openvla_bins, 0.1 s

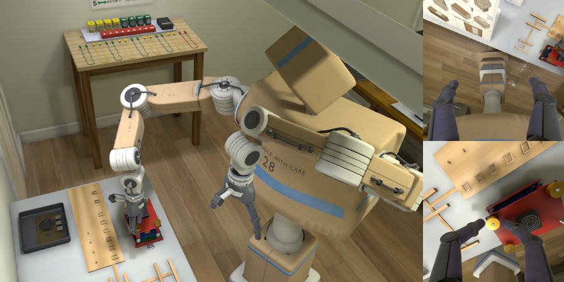R -256 293 1502, -5 78 62, 15 -61 78, 30, tips 0 -24 146, 0 23 146. L 62 203 1132, -5 78 62, -74 -45 50, 126, tips 0 75 146, 0 -74 147. Base. Camera 2095, 5 -78 -62

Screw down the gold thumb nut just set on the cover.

128 128 128 130 97 103 63 128 128 128 128 128 128 128 128 128 128 128 128 255 128 128 128 128 128 128 128 128 128
